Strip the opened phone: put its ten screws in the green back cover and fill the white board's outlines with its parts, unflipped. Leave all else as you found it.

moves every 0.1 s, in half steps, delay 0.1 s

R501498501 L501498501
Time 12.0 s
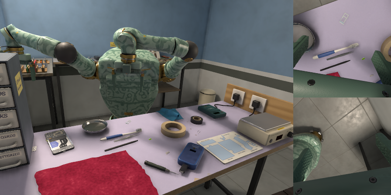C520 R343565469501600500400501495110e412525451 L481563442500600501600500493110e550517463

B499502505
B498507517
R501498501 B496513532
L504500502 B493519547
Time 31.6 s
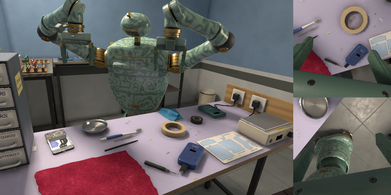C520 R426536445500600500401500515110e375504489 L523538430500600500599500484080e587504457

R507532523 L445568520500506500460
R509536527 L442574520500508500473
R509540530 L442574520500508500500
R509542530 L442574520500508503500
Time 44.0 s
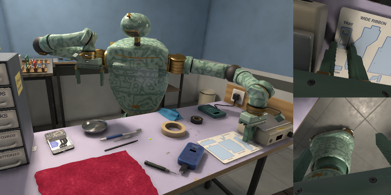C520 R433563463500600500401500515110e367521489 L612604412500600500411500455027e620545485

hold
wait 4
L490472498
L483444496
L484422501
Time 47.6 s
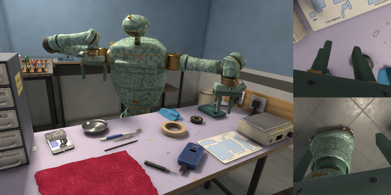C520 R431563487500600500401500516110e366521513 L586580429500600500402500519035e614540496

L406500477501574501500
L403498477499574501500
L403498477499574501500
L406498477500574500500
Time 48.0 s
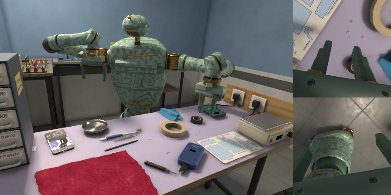C520 R431563487500600500401500516110e366521513 L565580424499600501427499569035e606539485

L406498477501574501500
L406498477501574501500
L406500477500574500500
L406498477500576500500
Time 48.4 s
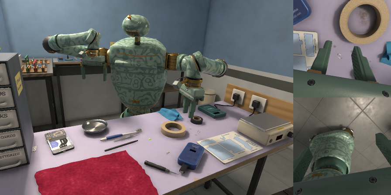C520 R431563487500600500401500516110e366521513 L544580419500600503476497597035e593537474

L405498479500576500500
L406498477499574501500
L408502479500574500500
L415516478499570499500
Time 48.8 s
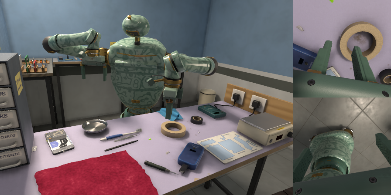C520 R431563487500600500401500516110e366521513 L524580414501600503532497595035e577534465

L424536482500562500500
L451564488500546500500
L475582493499530501500
L489574497499518501500
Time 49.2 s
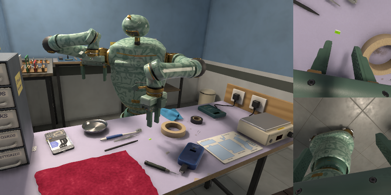C520 R431563487500600500401500516110e366521513 L510591411503600503568496574035e562535460

L494552500499510501500
L497526500
hold
hold
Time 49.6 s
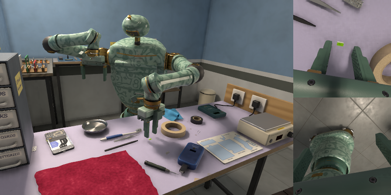C520 R431563487500600500401500516110e366521513 L508601411502600502573497569035e560542460

hold
L504512504
L507524507
L505516506
hold
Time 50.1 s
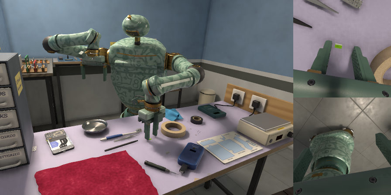C520 R431563487500600500401500516110e366521513 L509604412502600502572497569035e561544460

L499498501
hold
hold
L501500501
L501502501
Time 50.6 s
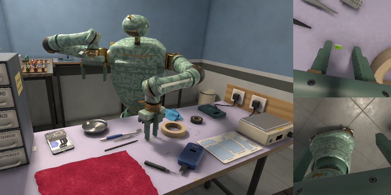C520 R431563487500600500401500516110e366521513 L509604412502600502572497569035e561544460

L501504501
L500506500
L500508500
L500508503
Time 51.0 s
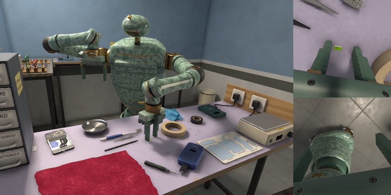C520 R431563487500600500401500516110e366521513 L509605412502600502572497569035e561545460

L501498501
hold
hold
hold
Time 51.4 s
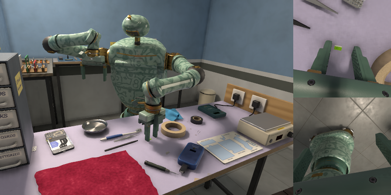C520 R431563487500600500401500516110e366521513 L509605412502600502572497569035e561545460

hold
hold
L499500501
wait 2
L501500504
L505502509500500497500
L509502513
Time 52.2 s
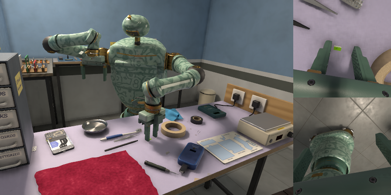C520 R431563487500600500401500516110e366521513 L509605412502600502572497569036e562545460

L516502518500496500500
L518502519500488500500
L511502515500476500500
L505502512501470499500
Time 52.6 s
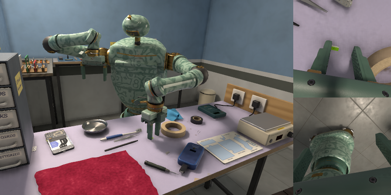C520 R431563487500600500401500516110e366521513 L512605415502600501568497573035e566545461

L505502512501468499500
L504502510500468500500
L502502511500466500500
L502502511500466500500
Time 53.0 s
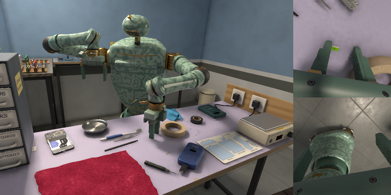C520 R431563487500600500401500516110e366521513 L513605417502600502549497587035e568546462

L501502510500468500500
L501502510501468499500
L501502510503466500500
L498502510501466501500
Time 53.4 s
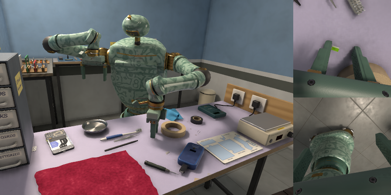C520 R431563487500600500401500516110e366521513 L513605419501600503526497597035e570547462

L498504510500468500500
L498502510500468500500
L498502510500466500500
L497502511500466500500
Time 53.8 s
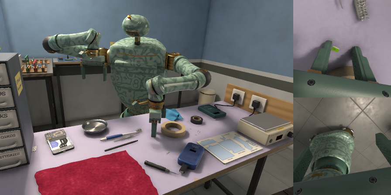C520 R431563487500600500401500516110e366521513 L512605421500600502501498600035e571549463

L497502511501468499500
L497502511503468500500
L494502514501468501500
L494502514500468500500
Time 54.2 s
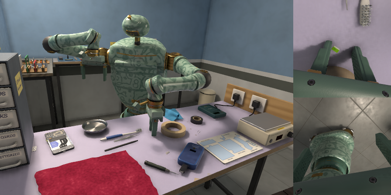C520 R431563487500600500401500516110e366521513 L511605423500600503477497597035e571550463

L491502514500466500500
L489502518501472501500
L488502525501484501500
L484502530500492500500
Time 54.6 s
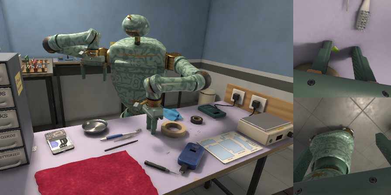C520 R431563487500600500401500516110e366521513 L509605427499600502457497590035e572552463

L483502532
L483502532
L483502532
L483502532
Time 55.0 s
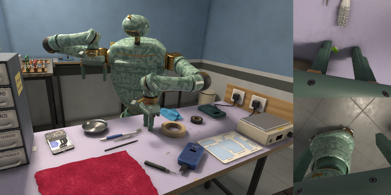C520 R431563487500600500401500516110e366521513 L506605433499600502455498589035e572553464

L483502532
L483502532
L483502532
L484502530
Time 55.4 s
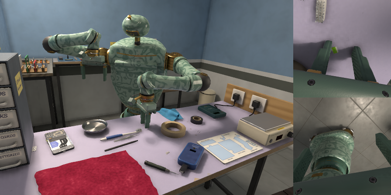C520 R431563487500600500401500516110e366521513 L502605440499600502455498589036e571554464

L483502532
L483502532
L483502532
L484502533
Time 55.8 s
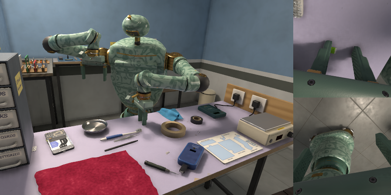C520 R431563487500600500401500516110e366521513 L499605447499600502455498589035e570555463

L484502533
L483502532
L483502532
L483502532
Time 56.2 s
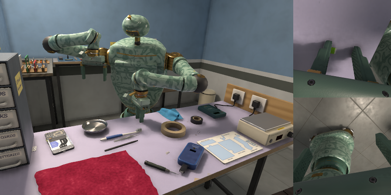C520 R431563487500600500401500516110e366521513 L495605453500600502455498589035e568556463

L483502532
L483502532
L484502533
L483502532
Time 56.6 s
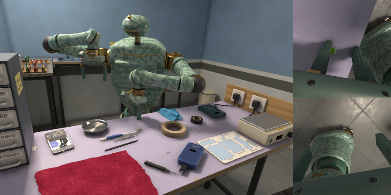C520 R431563487500600500401500516110e366521513 L492605460500600502455498589035e565557462

L485502528
L491502519
L495502510
hold
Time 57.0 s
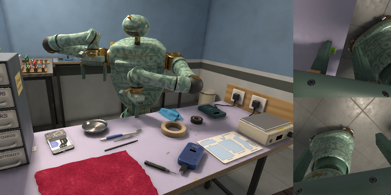C520 R431563487500600500401500516110e366521513 L490605465500600502455498589035e562558462

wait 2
L500502503501500501500
L498502507
L497502508503500503500
hold
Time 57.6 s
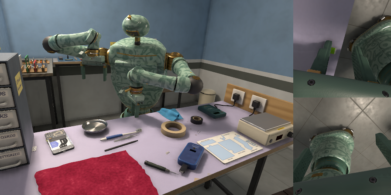C520 R431563487500600500401500516110e366521513 L489605466499600502455497589036e562558462

hold
L499502501
hold
L500500500
L501492499
L501486499503500497500
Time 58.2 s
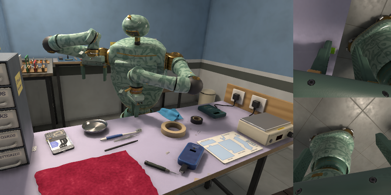C520 R431563487500600500401500516110e366521513 L489605467498600503455496589035e562558462

L504486499503500492500
L507490499505500485500
L511494498510500478500
L511494498511500474500
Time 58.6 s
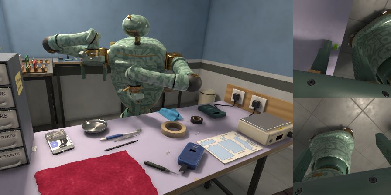C520 R431563487500600500401500516110e366521513 L490602466507600506454497589035e560555461

L511494498511502474500
L511494498510502478500
L510496499506500483500
L507496499505500487500
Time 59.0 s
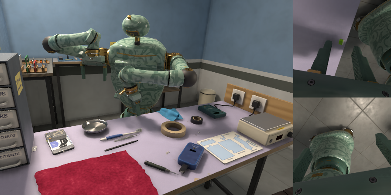C520 R431563487500600500401500516110e366521513 L493601465525596514455499589035e552548459

hold
hold
L501510504500500500464
L501516504
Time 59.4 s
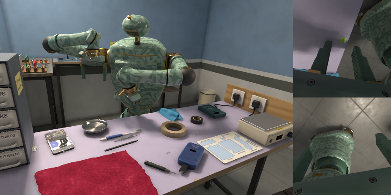C520 R431563487500600500401500516110e366521513 L493601465529595515455499589035e550546459

L500512503
hold
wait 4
L501500501
L500502500
